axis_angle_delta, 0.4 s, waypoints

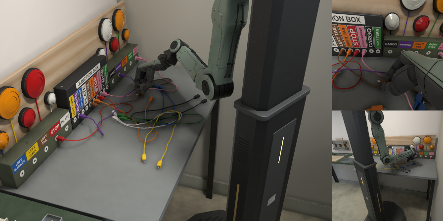R 544 18 30, -8 49 -87, 99 15 0, 1, tips 19 41 149, 21 69 151, 8 54 76, -14 52 67. Base. Camera -670 940 880, 63 -56 -54, -67 -74 -1

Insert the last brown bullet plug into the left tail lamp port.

position: -1.1 0.4 2.9; rotation: 0.46 0.77 0.45 0.2; gripper: 0.0; thumb: 0.1 1.0 -0.3; index: 0.2 -1.1 -0.4; middle: 0.0 0.0 0.0; ring: 0.0 0.0 0.0
